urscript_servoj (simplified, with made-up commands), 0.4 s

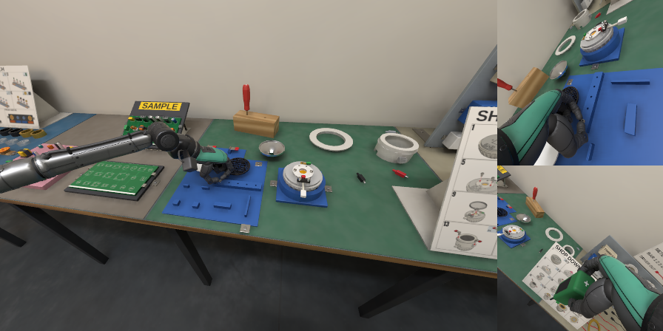R joints 146 82 -74 86 97 -111 -1, 405 -477 1195, 0 2 -100, 98 18 0, 37, tips 16 18 125, 24 70 125, 6 70 126, -10 43 56, -22 42 51. L joints 95 63 -89 104 88 -47 -6, 565 191 798, 0 0 -100, -70 72 0, 0, tips 18 -35 106, 19 -53 108, 7 -44 67, -10 -41 60, -21 -40 54. Torso joints 152. Base. Head 11 27. Camera 199 16 1198, 74 16 -66, 18 -98 -5
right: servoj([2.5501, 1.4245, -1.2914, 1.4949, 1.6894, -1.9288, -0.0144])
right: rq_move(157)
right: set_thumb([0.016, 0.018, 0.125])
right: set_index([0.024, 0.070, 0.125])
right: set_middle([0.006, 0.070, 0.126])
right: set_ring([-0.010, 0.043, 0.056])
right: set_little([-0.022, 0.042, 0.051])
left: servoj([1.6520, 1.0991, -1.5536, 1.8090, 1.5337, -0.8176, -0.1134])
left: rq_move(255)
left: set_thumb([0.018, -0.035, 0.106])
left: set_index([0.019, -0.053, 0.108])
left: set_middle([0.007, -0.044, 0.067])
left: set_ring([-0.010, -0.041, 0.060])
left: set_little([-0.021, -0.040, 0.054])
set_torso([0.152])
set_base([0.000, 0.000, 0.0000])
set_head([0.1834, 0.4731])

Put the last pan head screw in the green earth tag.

right: servoj([2.5510, 1.4217, -1.2910, 1.4912, 1.6887, -1.9306, -0.0148])
right: rq_move(195)
right: set_thumb([0.017, 0.035, 0.121])
right: set_index([0.023, 0.063, 0.124])
right: set_middle([0.005, 0.062, 0.123])
right: set_ring([-0.010, 0.044, 0.056])
right: set_little([-0.021, 0.041, 0.051])
left: servoj([1.7063, 1.0280, -1.5136, 1.7997, 1.5321, -0.8989, -0.0359])
left: set_thumb([0.018, -0.037, 0.105])
left: set_index([0.020, -0.050, 0.107])
set_base([0.000, 0.000, 0.0001])
set_head([0.1822, 0.4736])
